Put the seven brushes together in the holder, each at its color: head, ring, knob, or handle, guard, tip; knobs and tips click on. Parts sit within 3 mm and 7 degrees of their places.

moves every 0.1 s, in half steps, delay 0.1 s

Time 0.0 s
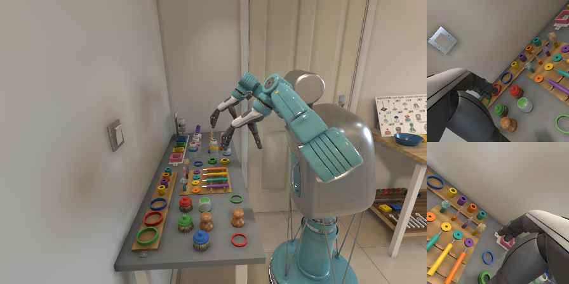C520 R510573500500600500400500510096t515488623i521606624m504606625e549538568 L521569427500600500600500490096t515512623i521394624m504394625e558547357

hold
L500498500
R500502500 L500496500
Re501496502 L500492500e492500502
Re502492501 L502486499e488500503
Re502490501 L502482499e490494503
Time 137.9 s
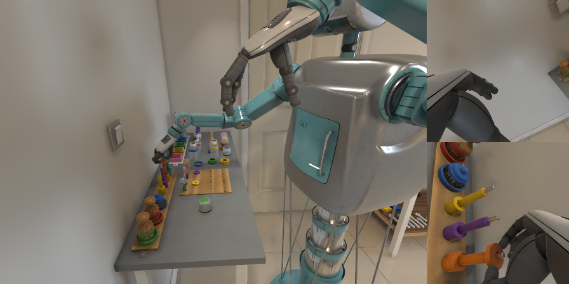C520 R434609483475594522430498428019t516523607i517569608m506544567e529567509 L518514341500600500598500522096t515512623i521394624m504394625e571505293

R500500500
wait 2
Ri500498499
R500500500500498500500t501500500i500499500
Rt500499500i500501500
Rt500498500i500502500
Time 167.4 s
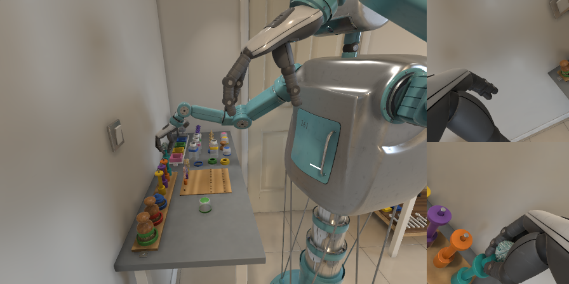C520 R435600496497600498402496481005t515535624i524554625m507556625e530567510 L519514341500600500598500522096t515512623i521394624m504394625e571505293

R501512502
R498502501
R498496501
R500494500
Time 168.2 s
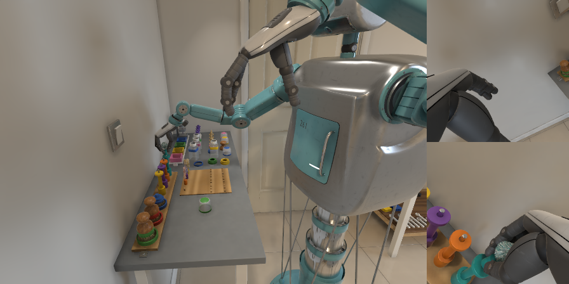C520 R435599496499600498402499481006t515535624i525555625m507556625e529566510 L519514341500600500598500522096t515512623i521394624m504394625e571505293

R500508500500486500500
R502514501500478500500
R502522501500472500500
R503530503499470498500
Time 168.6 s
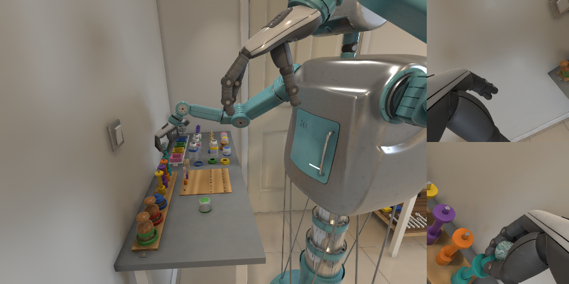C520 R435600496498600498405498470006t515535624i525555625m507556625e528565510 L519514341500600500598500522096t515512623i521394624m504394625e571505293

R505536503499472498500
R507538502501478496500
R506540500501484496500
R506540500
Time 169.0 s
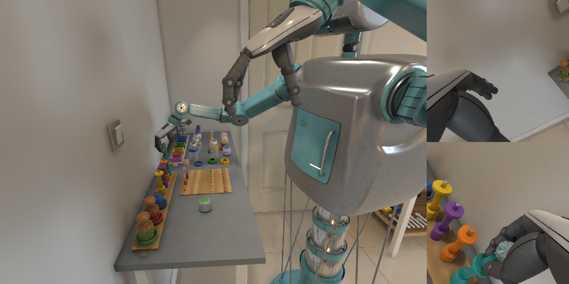C520 R435601496498600497411497454005t515535624i525555625m507556625e527563511 L519514341500600500598500522096t515512623i521394624m504394625e571505293

R504530501501496496500
R504520501
R502508499
R499496498
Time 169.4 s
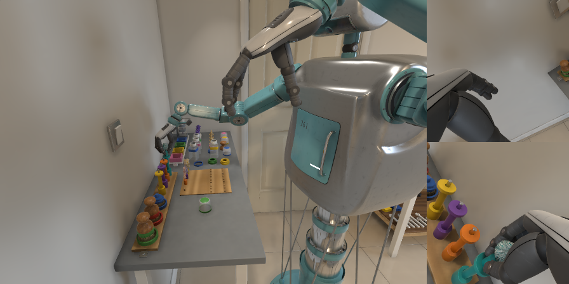C520 R435601496498600497413497452006t515535624i525555625m507556625e526562510 L519514341500600500598500522096t515512623i521394624m504394625e571505293

R497488497
R499486496
hold
hold
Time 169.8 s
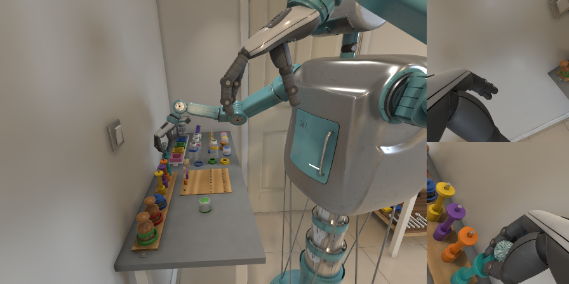C520 R435599496500600498413498451006t515535624i525555625m507556625e525562510 L519514341500600500598500522096t515512623i521394624m504394625e571505293

hold
R500508500t502519493i497491496m499490495
R500512500t501506498i499497499m499497499
R500510500500498500500t500499500i500501500m500501500
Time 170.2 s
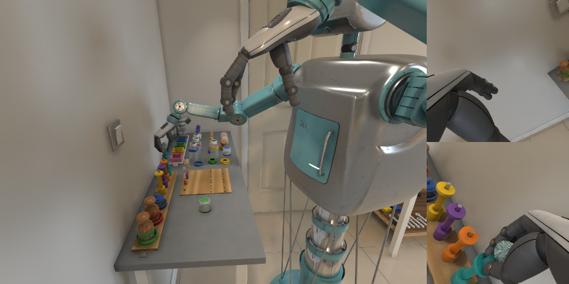C520 R435600496500600498413498451006t515535624i525555625m507556625e525562510 L519514341500600500598500522096t515512623i521394624m504394625e571505293

Rt500499500i500501500
Rt500498500i500502500m501502500
Rt500498500i500502500m500503500
Rt500495500i500507500m500507500
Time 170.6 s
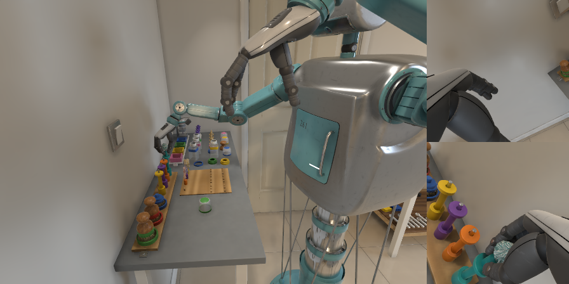C520 R435601496499600498413498451011t516532624i525558626m507558625e525562510 L519514341500600500598500522096t515512623i521394624m504394625e571505293

Rt500489500i499513499m499513499
Rt500488500i499515500m500514500
Rt500492500m500510500
hold
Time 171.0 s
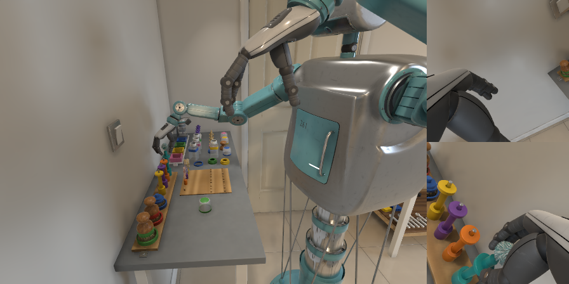C520 R435601496500600498413498451035t515522624i524571625m507572625e525562510 L519514341500600500598500522096t515512623i521394624m504394625e571505293

hold
R500482500t500496500i500504500m499503500
R500460500t500492500i500507500m499507500
R500434500i500507500
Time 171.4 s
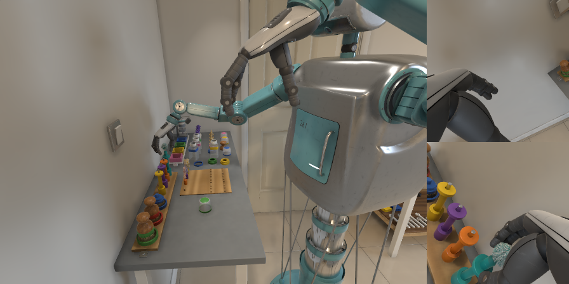C520 R435598496500600498413498451042t515519624i524576626m507576625e525561510 L518514341500600500598500522096t515512623i521394624m504394625e571505293

R503420497500502500500
R520438484500508500500
R538474466501514498500
R550518457501518498500
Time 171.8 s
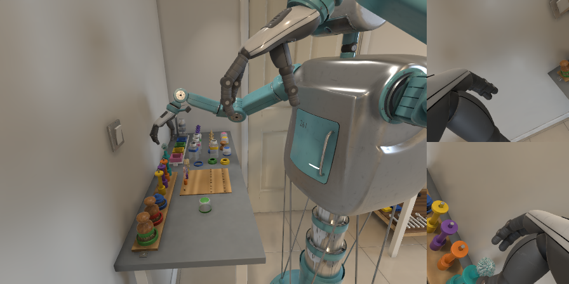C520 R438585493499600498411499454054t515512624i524581626m506581625e525559513 L518514341500600500598500522096t515512623i521394624m504394625e571505293

R553550454502520499500
R555566453500522500500
R555568453500522500500
R553566454500520500500
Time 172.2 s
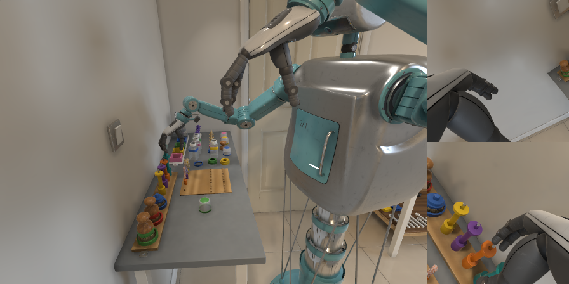C520 R449595484499600499405499468054t515512624i524581626m506581625e535569514 L518514341500600500598500522096t515512623i521394624m504394625e571505293

R550560457501518498500
R538546466501514498500
R525532478500508500500
R511516488500504500500
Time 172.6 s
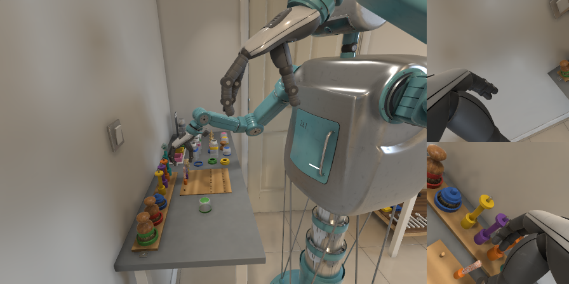C520 R459606476500600500402500480054t515512624i524581626m506581625e544578512 L519514341500600500598500522096t515512623i521394624m504394625e571505293

R503506497
hold
hold
hold
R500524500t500506500i500495500m500495500
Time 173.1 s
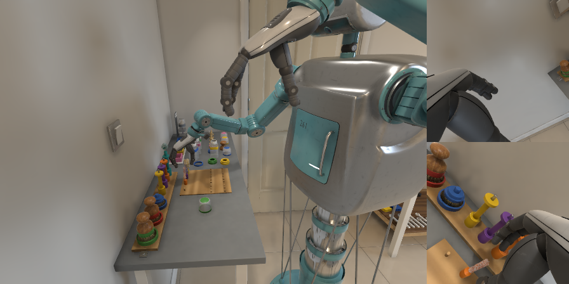C520 R460608475500600500402500481054t515512624i524581626m506581625e546579511 L519514341500600500598500522096t515512623i521394624m504394625e571505293

R498550501
R499568498i500495500
R499572498t500504500i500494500m500495500
R500566500t500503500i500494500m500495500
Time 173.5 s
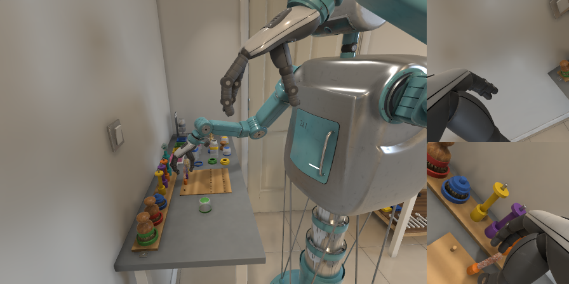C520 R459618475500600500402500481044t515518624i524576626m506576625e547581510 L518514341500600500598500522096t515512623i521394624m504394625e571505293

R500552500t500503500i500494500
R500536500t500503500i500494500m500495500
R500522500t500503500i500494500m500495500
Rt500503500i500494500
